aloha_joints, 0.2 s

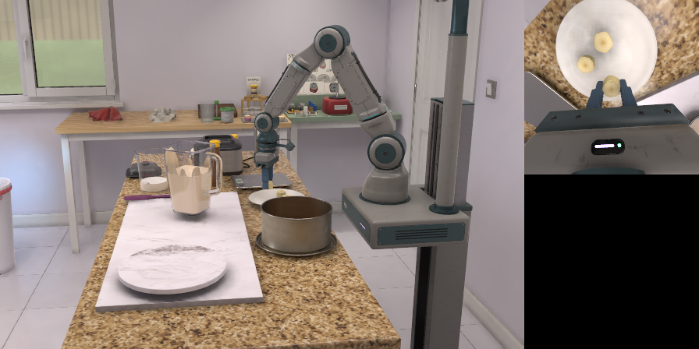R joints 24 24 -6 123 4 34 -5, 417 -204 67, 0 -1 -100, 48 88 -1, 29. Torso joints 597. Base. Camera 695 1784 669, -12 -95 -27, -99 13 -1
[0.424, 0.411, -0.106, 2.146, 0.064, 0.588, -0.079, 0.26, 0.597, 0.000, 0.000, 0.000]

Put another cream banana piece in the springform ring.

[0.380, 0.284, -0.086, 2.154, 0.028, 0.709, -0.101, 0.23, 0.597, 0.000, 0.000, 0.001]
